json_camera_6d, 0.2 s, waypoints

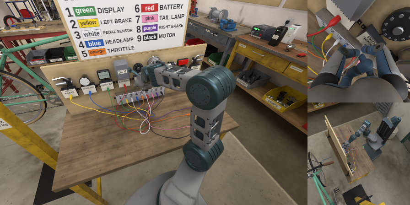R -75 -110 816, -24 8 97, 94 -25 25, 2, tips 0 -9 156, 23 0 158, 0 12 157, 23 0 98. Base. Head -27 43. Camera 671, 0 -73 -69
{"arm": {"position": [-0.075, -0.110, 0.816], "rotation": [-0.257, -0.966, 0.013, 0.936, -0.245, 0.251], "gripper": 0.002, "thumb": [0.000, -0.009, 0.156], "index": [0.023, 0.000, 0.158], "middle": [0.000, 0.012, 0.157], "ring": [0.023, 0.000, 0.098]}, "base": [0.000, 0.000, 0.000], "head": [-0.479, 0.758]}

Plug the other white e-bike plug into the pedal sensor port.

{"arm": {"position": [-0.078, -0.116, 0.822], "rotation": [-0.256, -0.967, 0.010, 0.936, -0.245, 0.252], "gripper": 0.000, "thumb": [0.000, -0.006, 0.155], "index": [0.024, 0.000, 0.158], "middle": [0.000, 0.009, 0.156], "ring": [0.023, 0.000, 0.098]}, "base": [0.000, 0.000, 0.000], "head": [-0.476, 0.757]}
